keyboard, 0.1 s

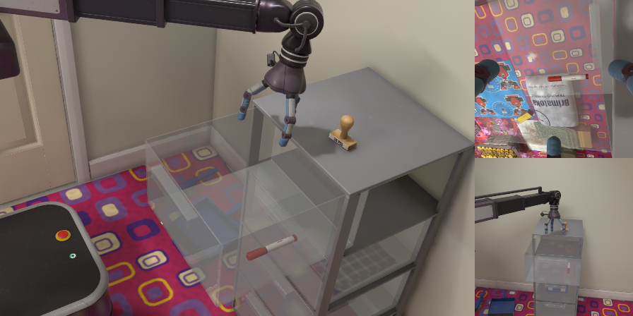R 128 755 1028, -19 97 -16, 97 16 -21, 120, tips 0 -68 147, 59 34 147, -59 34 147. Camera 1031, 4 64 77, 100 -7 0

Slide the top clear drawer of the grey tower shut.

> a20 f1 s14 i1 q3 l1
